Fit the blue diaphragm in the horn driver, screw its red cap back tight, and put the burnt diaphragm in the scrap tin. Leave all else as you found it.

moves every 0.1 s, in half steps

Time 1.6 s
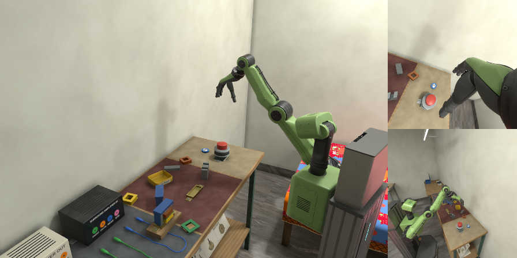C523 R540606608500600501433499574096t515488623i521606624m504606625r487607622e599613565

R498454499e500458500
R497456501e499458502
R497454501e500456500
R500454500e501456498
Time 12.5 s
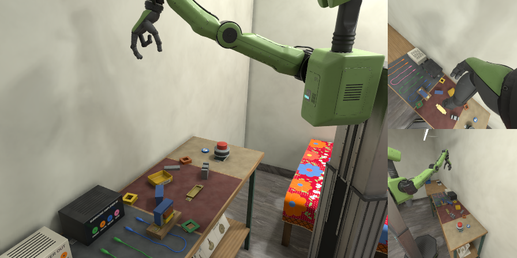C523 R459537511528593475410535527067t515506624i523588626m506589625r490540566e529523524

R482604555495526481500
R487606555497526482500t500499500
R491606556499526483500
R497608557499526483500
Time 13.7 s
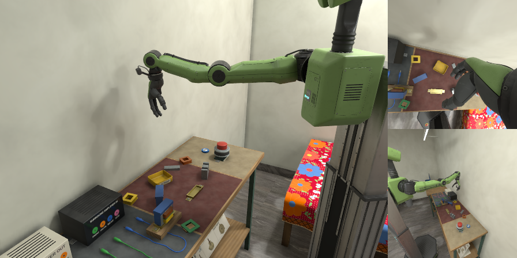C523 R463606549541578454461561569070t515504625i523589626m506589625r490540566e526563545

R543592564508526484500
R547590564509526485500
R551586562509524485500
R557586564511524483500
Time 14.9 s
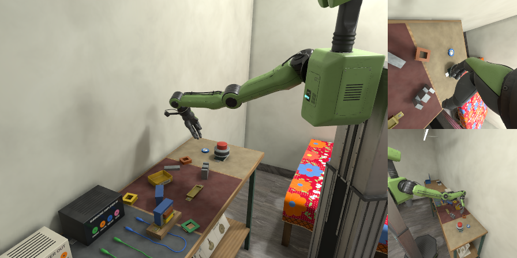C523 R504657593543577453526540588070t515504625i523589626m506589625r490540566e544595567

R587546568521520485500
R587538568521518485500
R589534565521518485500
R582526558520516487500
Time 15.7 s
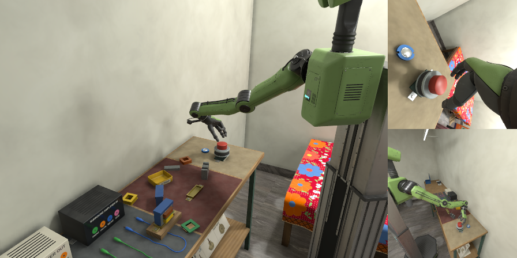C523 R536669618548580464551508586070t515504625i523589626m506589625r490540566e561604578

hold
R500500500500500500500
hold
R501502498t500503500i500497500m500497500
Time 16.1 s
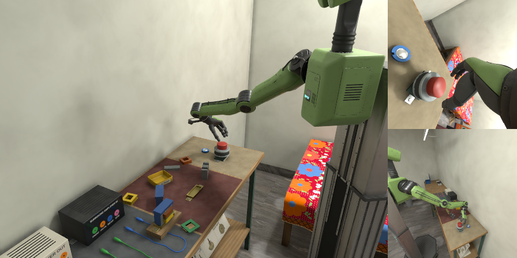C523 R537669619548580464551507586070t515504625i523589626m506589625r490540566e562604579

R500514496508498503500t500505500i500498500
R501528494516494508500t500503500i500498500
R500536496514494511500t500506500i500497500m500497500r500500499
R501540498508496510500t500499500i500499500m501500500r501500500
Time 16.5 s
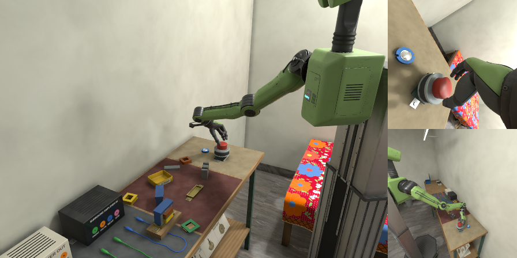C523 R537676618545585473548502588061t515509625i523586626m506586625r490540566e566609578

R501534498503496507500t500499500
R499524497m500501500
R498512499501500503500
Rr499500500
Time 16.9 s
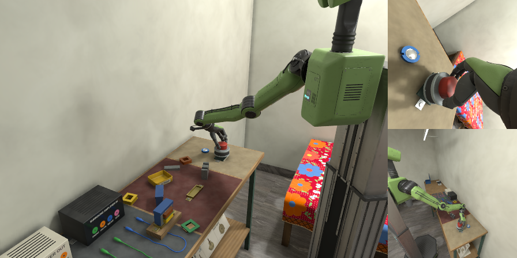C523 R537680618543587475547503588063t515508625i523586626m506586625r491540566e567610577

hold
R500498500
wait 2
Rt500508500i500492500m500492500
R500500500500498500500t500503500i500499500m500498500
Rt500513499i500494500m500494499r500500498
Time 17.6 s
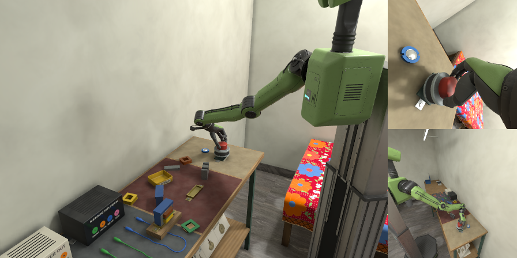C523 R537680618543587475547503588056t515511625i523582626m506582625r490540566e567610577

R500500500500498500500t500499500i501500500m500495500r501500500
Rt500498500i500500499m500495500
R502500501500498500500t500508500i500496500m500497500
R501500498502492501500t501523497i499490499m500492498r500500498
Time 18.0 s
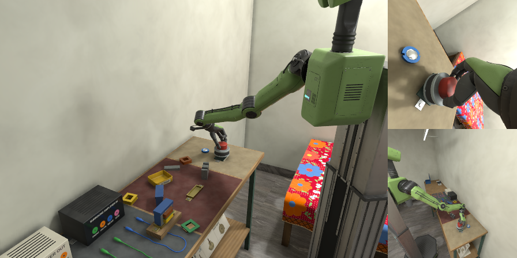C523 R537680618543587475545503589056t515510625i524581625m506580626r491540566e568611577

R499500497502484501500t502534492i499485498m500487496r499500497
R499500497501478503500t502533492i499486498
R501498498502476504500t502534492i499483498m500484496r500500497
R501498498502476504500t501532492r500500497
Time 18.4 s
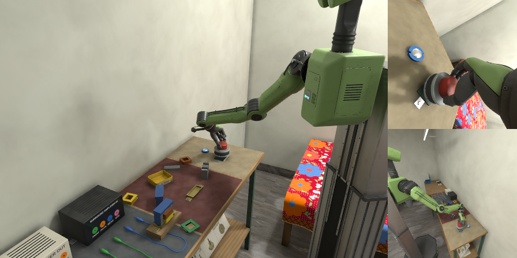C523 R537680618544588483532502595051t516514624i524580625m506580625r490540563e575614578

R501500498501476503500t500531493i498484498m500485496
R500500500501484503500t500529494i498486498m499486497r500500497
R500500500t500526495i498487498m499488497
Rt499525495i499488498r500501497
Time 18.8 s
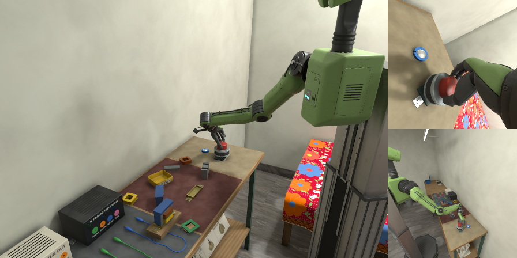C523 R537680618544589489520502598052t516513625i524580626m506580625r490540559e580616579

Rt499523496m500489498
R500500500500498500500i499489499m500490498r500501498
R501500498499488502500t500522496i499490499r500501499
R501500498501476503500t500523496r500501499
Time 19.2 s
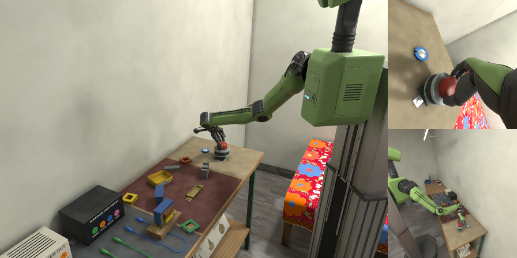C523 R537680618544589490517503599052t516513624i524580626m506580625r490542557e582617579

R502498497501458506500t500524495i499488498m500489497r500502499
R502498497500442504500t500526495m500488497
R500500496499426502500i499487498
R501500494500412500500t499528494i498487498
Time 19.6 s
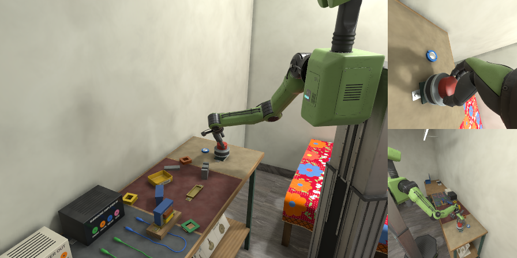C523 R537680618542591508475503597052t516513624i524579625m506579625r490543556e596618583

R503500492501406498500
R503500492505406496500
R504500493506406494500
R506500494508406495500t498527495
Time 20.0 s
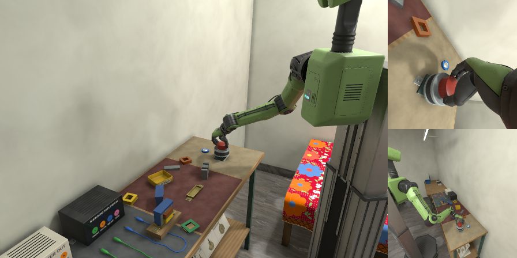C523 R537680617528589536418503558052t516513624i524580625m506580625r490544556e613610592

R508500495506412499500
R507500497503418499500
R508500498498418499500
R507500500496418500500t498525495i499488498
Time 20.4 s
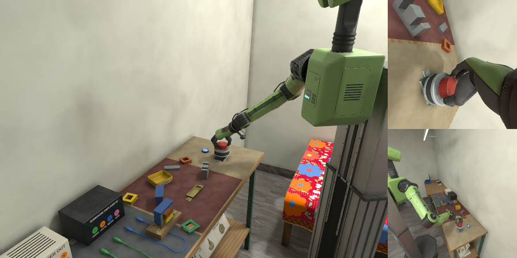C523 R537680617501588548400503498052t515513624i524580625m506580625r490544556e621594603

R506500501498422499500
R508500503502426501500
R508500503507434504500
R508500503512442507500
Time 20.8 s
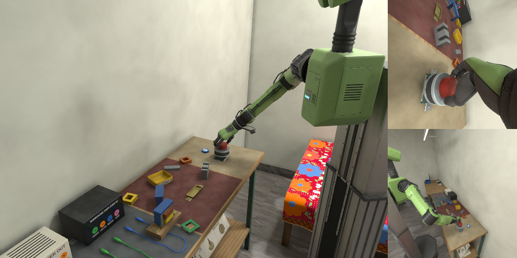C523 R538680617474587543416502446052t514513624i524579625m506580625r490544556e620585608

R506502501516446512500
R508502503517448518500t501526495m501488497
R508502503518454520500
R506502501517464522500
